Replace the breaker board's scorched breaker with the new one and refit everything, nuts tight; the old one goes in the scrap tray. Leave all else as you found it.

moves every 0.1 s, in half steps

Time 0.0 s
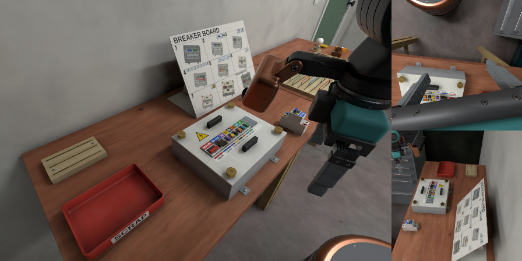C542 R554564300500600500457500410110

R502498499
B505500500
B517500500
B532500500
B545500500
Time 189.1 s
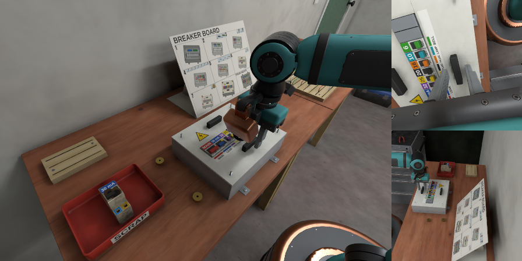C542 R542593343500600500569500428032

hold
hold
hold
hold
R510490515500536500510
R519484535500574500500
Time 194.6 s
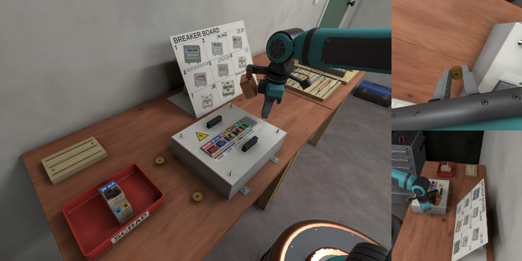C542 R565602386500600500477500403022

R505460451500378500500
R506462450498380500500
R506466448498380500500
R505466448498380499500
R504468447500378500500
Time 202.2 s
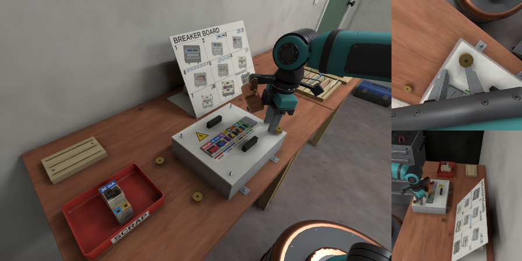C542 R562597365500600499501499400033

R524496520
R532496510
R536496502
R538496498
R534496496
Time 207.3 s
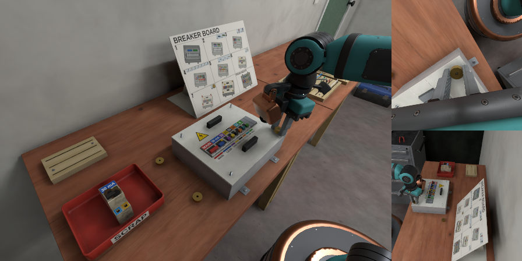C542 R567597359500600500538500408024

R503496499500628500500
R502496498500628500500
R502496498500628500500
R502496500500628500500
R502496499500628500500
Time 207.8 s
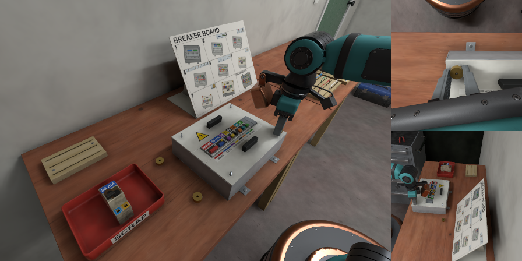C542 R567597359500600500446500416024

R502496499500628500500
R501496499500628500500
R501496498500628500500
R503496499500628500500
R502496499500628500500
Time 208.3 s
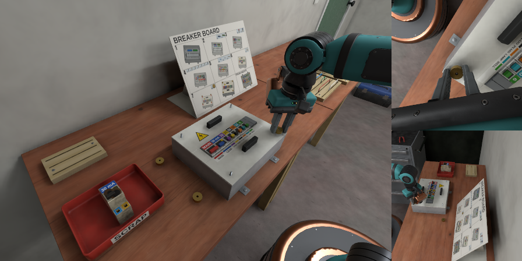C542 R567597359500600500400500504024

R502496498500624500500
R502496498500614500500
R502498499500596500500
R502498499500580500500
R502498499500554500500
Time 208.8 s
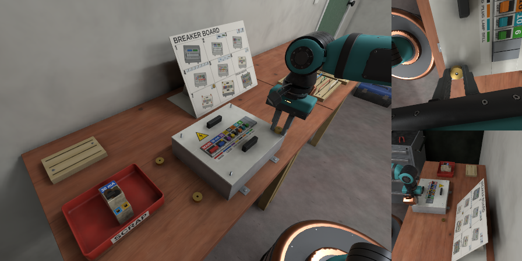C542 R567597359500600500429500570023

hold
hold
hold
hold
R503498500500550500500
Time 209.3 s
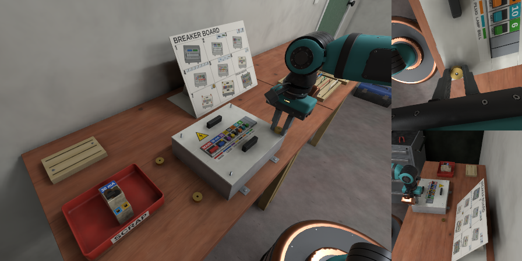C542 R567597359500600500434500575023

R503498500500596500500
R503498500500620500500
R501498498500614500500
R501498498500594500500
R500498498500572500515
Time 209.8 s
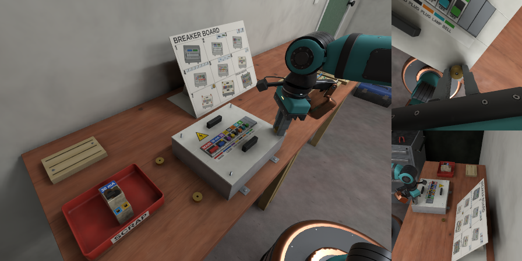C542 R567597359500600500500500600023

R502498498500546500500
hold
R502498500
hold
hold
R500476502500488500500
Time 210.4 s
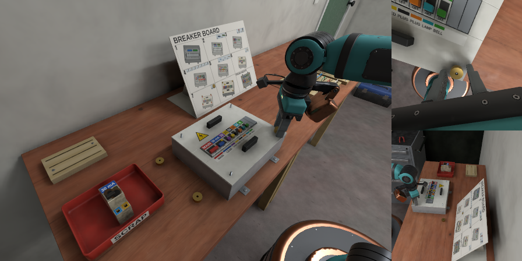C542 R567597359500600500520500598038

R496458511500472500500
R482454544500440500500
R465466581500412500504
R449490616500394500500
R442510635500388500500
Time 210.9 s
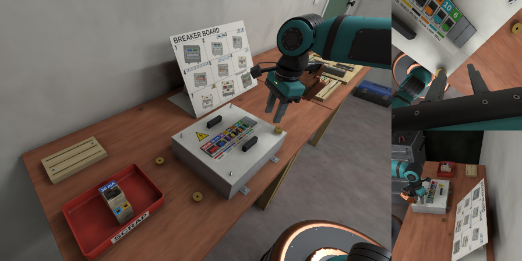C542 R562590370500600500474500596042

R440528643500386500500
R440540642502384501500
R445554635502384501500
R451564618501384501500
R465566586503386500500
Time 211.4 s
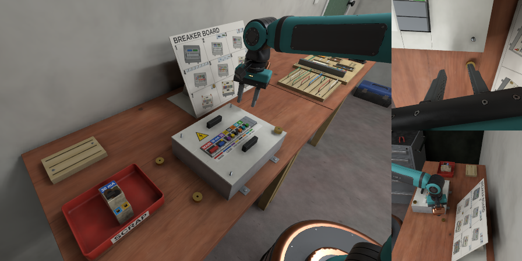C542 R549600400500600499409501542042

R479560550503392501500
R491538519502424501500
R498516504502460502500
hold
hold
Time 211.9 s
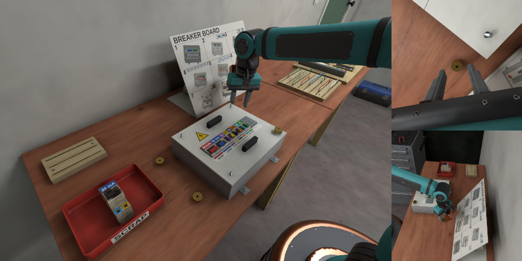C542 R547608407500600500400500493042

R500498498
hold
hold
hold
R498496496
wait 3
R502512498
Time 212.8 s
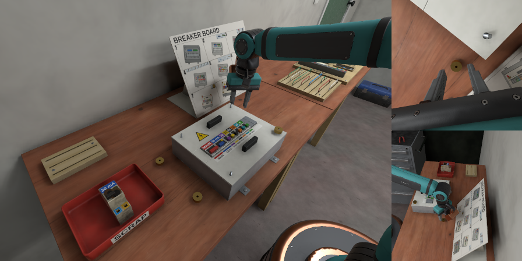C542 R546608407500600500400500493042

R502526498
R502536498
R502532498
R502524498
R502516498
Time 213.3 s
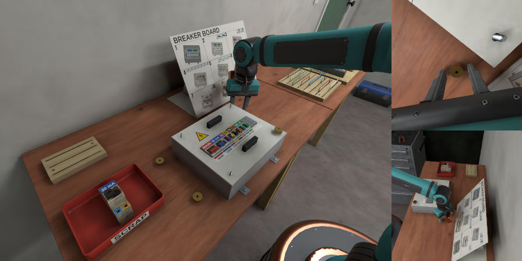C542 R546614407500600500400500493042

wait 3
R500496498500500500460
R500496498500500500460
R500498498500500500460
hold
hold
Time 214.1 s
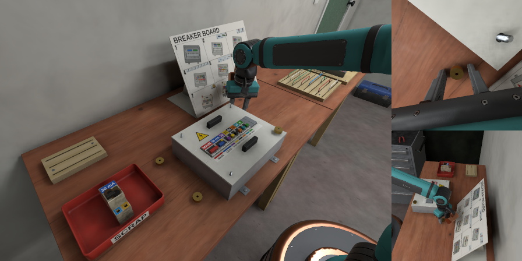C542 R547615407500600500400500493042

hold
R500496496500500500476
hold
R500494498
R502490498
R502482498
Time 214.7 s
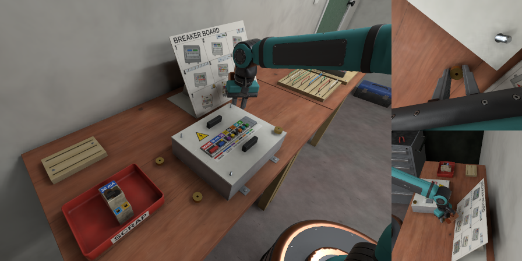C542 R546615407500600500400500493024

R502472498
R500470498
hold
hold
hold
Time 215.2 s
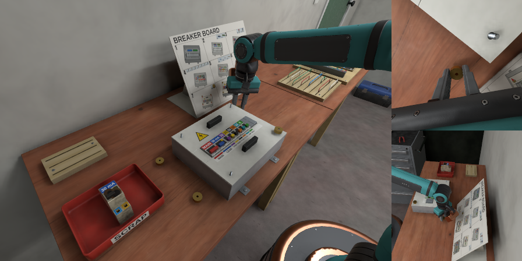C542 R546611407500600500400500493024

hold
R500484496500458500500
R500470496500418500500
R501458494500386500500
R500456494500380500500
R497456492500378500500
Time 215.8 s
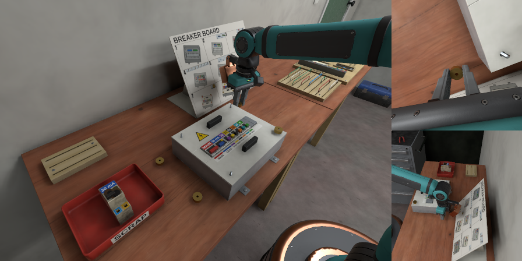C542 R546606406500600500420500440024

R496456492500378500500
R493456490500376500500
R493458485500376500500
R491460482500376500500
R488462480500376500500
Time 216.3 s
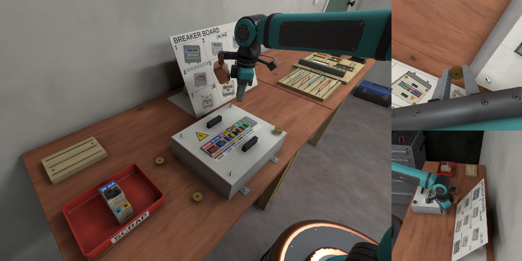C542 R545597404500600500499500400024

R486466476498376500500
R485470473498376500500
R482472469500376500500
R481476467500378500500
R479480467500378500500
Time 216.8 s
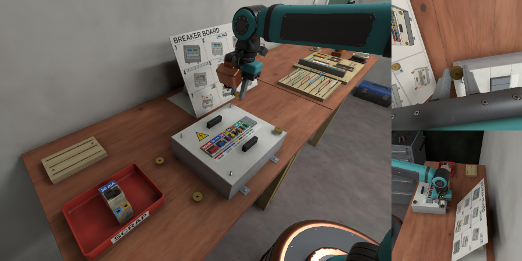C542 R541591399500600500580500440024

R480484467498376501500
R479488466498376501500
R480494466500378500500
R483506471500390500500
R488516479500406500500
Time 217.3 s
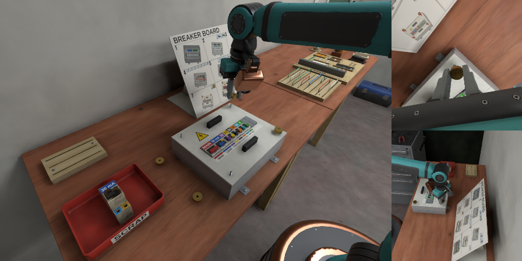C542 R537589392500600500597500526024

R494516490500440500500
R500508496500470500500
hold
hold
R501498498
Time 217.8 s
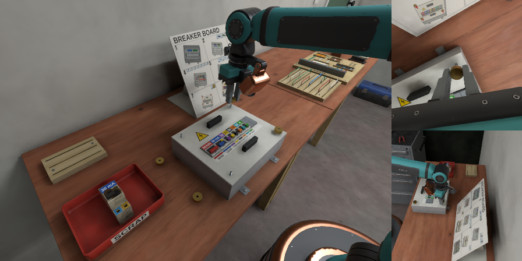C542 R536592391500600500586500551024

hold
R501506498
R501512498
R501514498
R501512498
R501510498
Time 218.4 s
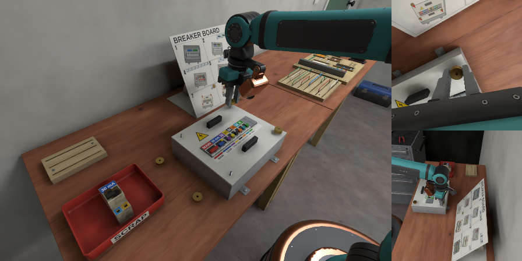C542 R536594391500600500586500551024

R501512498
R501512498
R501510498
hold
hold
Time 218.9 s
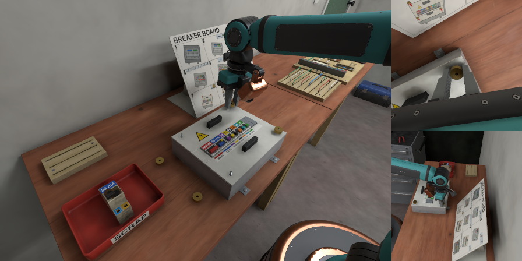C542 R536597391500600500586500551024

R501500498500546500500
R501500498500592500500
R501500498500626500500
R501500498500636500500
R502500498500640500500
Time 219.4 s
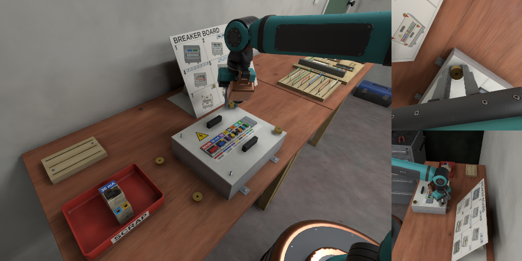C542 R536597391500600500600500491024

R502500498500642500500
R501500498500642500500
R503500496500640500500
R503500497500640500500
R502500497500632500510
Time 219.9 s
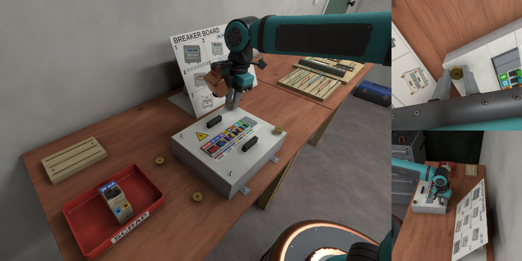C542 R535597391500600500542500409024

R504500497500594500509
R503500497500550500500
hold
R502496498
R508496502
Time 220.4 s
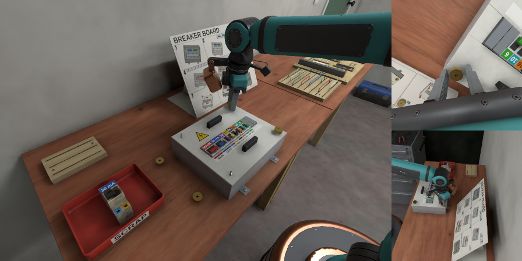C542 R536597391500600500502500400033

R514494506
R508496508
R498496508
R484498504
R476498502
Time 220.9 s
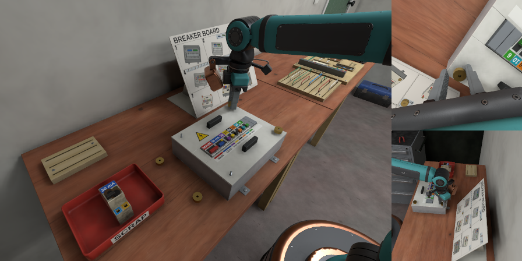C542 R536597392500600499502499400033

R470498503
R470498507
R476498516
R486498526
R495498532
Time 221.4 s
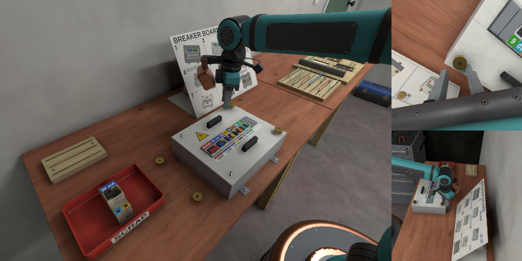C542 R530597394500600499502499400033

R503498534
R516498528
R524498520
R532498508
R536498500
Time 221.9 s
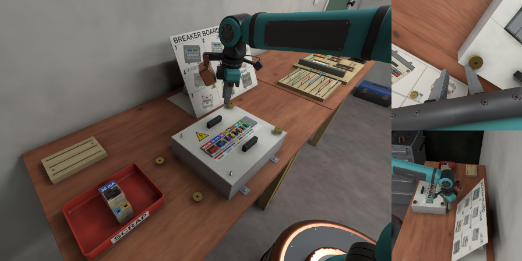C542 R533597401499600500501500400032

R536498496
R536498494
R530498486
R526498478
R516498468
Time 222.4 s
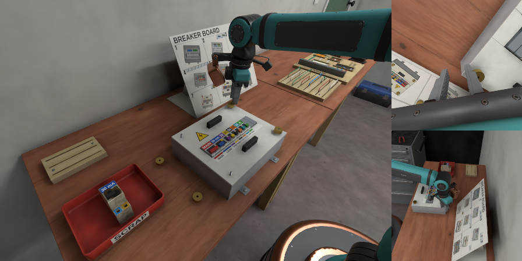C542 R540597400500600500501500400032

R506498464
R497498464
R489496468
R478496476
R468496485
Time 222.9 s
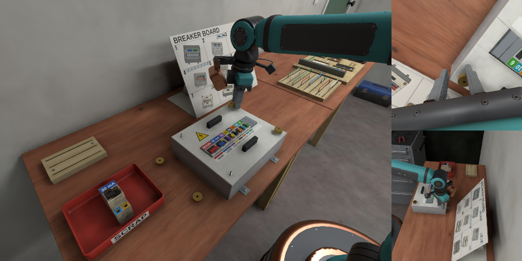C542 R540597393501600500502500400033

R464498495
R466498499
R468498501
R470498505
R476498516
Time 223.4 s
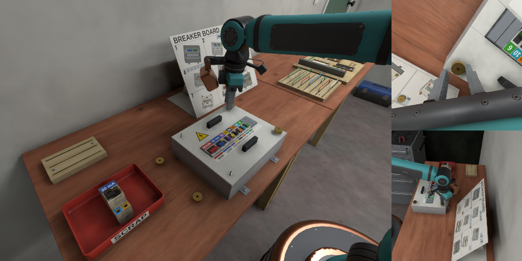C542 R533597393500600499502499400033

R486498526
R495498532
R503498534
R514496528
R522496520
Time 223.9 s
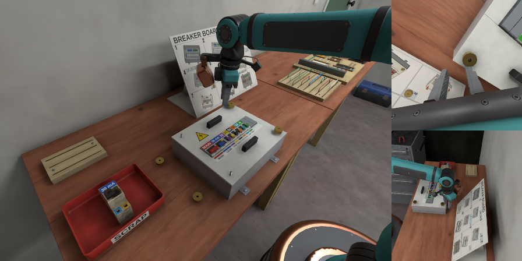C542 R530597399500600499501499400033

R532496510
R536496502
R538496496
R534496494
R532496488
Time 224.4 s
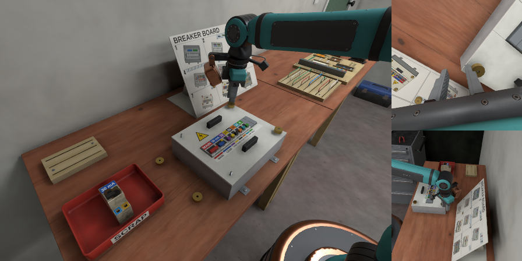C542 R537597401499600500501500400032

R526496480
R518496470
R508496464
R499496464
R491496466
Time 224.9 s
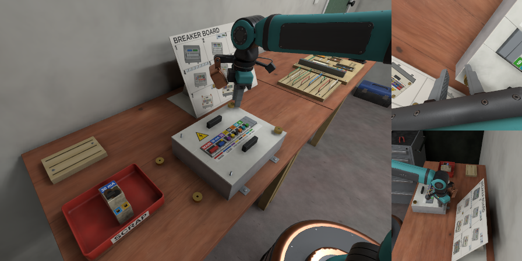C542 R541597397500600500502500400032

R480496474
R470498483
R466498493
R466498497
R476498495
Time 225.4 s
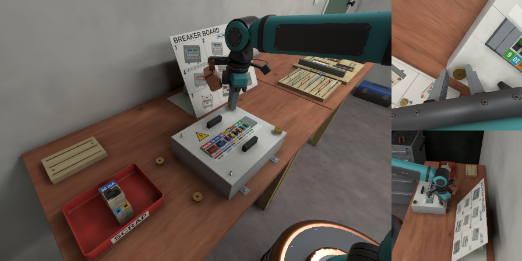C542 R536597392500600500502500400033

R488498492
R502496490
R512496490
hold
R508498496
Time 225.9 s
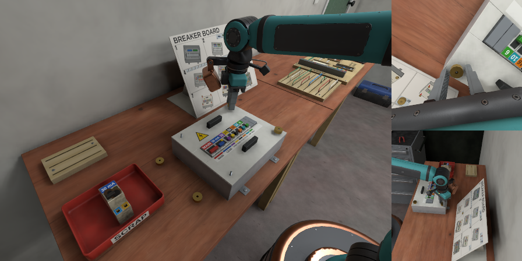C542 R535597391500600500502500400033

hold
hold
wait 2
R502498498500458500500
R502498498500414500500
R502498498502382500500
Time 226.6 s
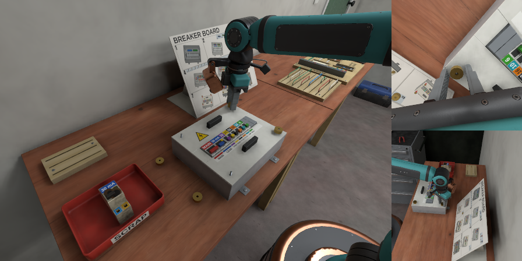C542 R536597391500600500522500403033

R500496498502374500500
R501496498500372500500
R499496497500372500500
R501498499500372500500
R501498497500372500500
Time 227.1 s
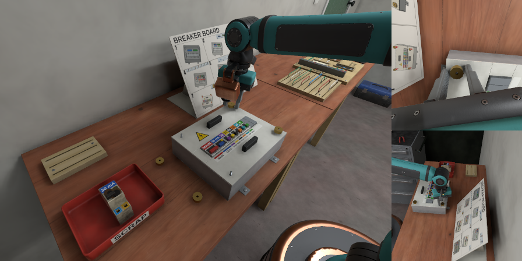C542 R536597391500600500592500462033

R501498497500370500500
R502498498500378498500
R502498498500414498500
R500498498500456500500
hold
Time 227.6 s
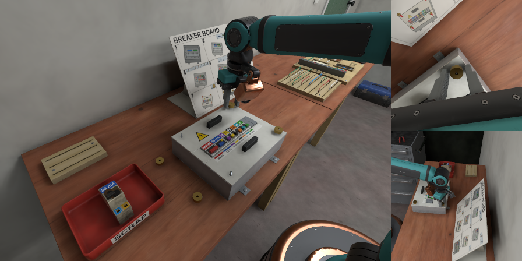C542 R536597391500600500593500536033

R501496498502498501467
hold
hold
R501496498500500500500
R501496498500508500500
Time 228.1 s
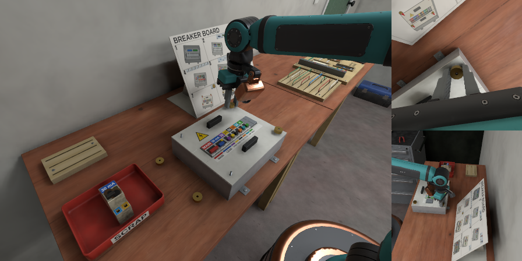C542 R536597391500600500593500537024

R501496498500542500500
R501496498500584500500
R501496498500614500500
R500496498500624500500
R502496498500628500500
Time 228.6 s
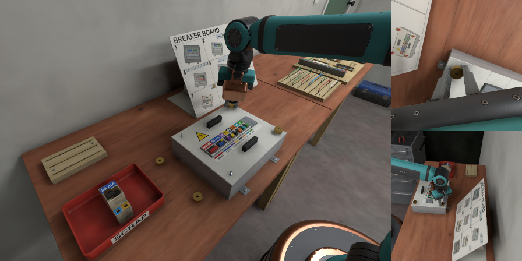C542 R536597391500600500596500470024

R502496498500628500500
R501496497500628500500
R501496497500628500500
R501496499500628500500
R501496498500628500500
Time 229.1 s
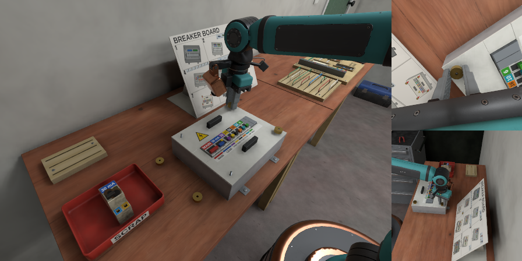C542 R536597391500600500530500405024

R501496498500628500500
R500496498500628500500
R502496498500628500500
R502496498500628500500
R501496497500630500500
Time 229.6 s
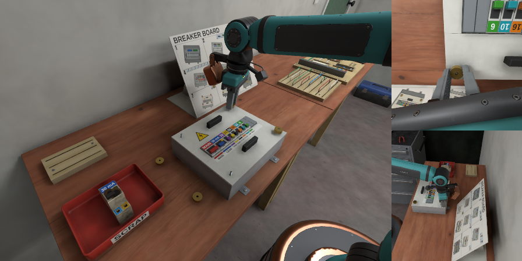C542 R536597391500600500439500421024

R501496497500630500500
R501496499500628500500
R501496498500628500500
R501496498500628500500
R500496498500628500500
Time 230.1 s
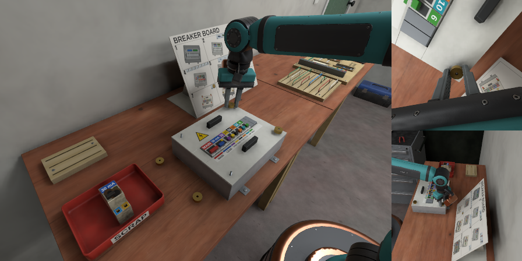C542 R536597391500600500400500505024

R502496498500620500500
R502496498500610500500
R501496497500596500500
R501496497500580500500
R500496497500552500500
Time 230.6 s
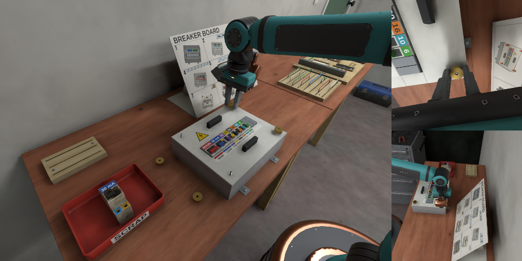C542 R536597391500600500429500571024

hold
hold
hold
hold
hold
R501496498500548500500
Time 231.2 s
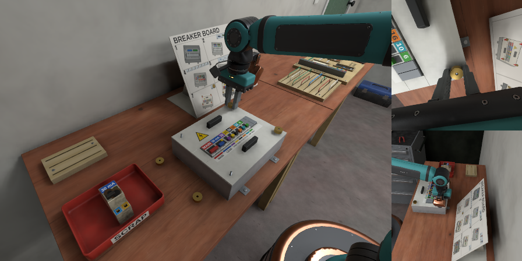C542 R536597391500600500434500575024

R501496498500592500500
R501496498500618500500
R501496498500612500500
R501496498500594500500
R502496498500576500516
